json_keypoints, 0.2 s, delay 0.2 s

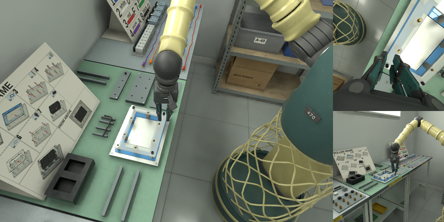R 638 -231 929, -1 0 -100, 94 -34 -1, 18. Base. Camera 843 234 1568, -26 -57 -77, -94 34 6
{"arm": {"points": [639.3, -230.8, 1048.9, 620.5, -224.6, 929.1, 656.2, -237.4, 928.8]}, "base": [0.0, 0.0, 0.000]}

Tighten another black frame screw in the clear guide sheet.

{"arm": {"points": [635.0, -230.1, 1048.6, 615.0, -230.3, 928.7, 653.0, -229.9, 928.4]}, "base": [0.3, 0.1, 0.000]}
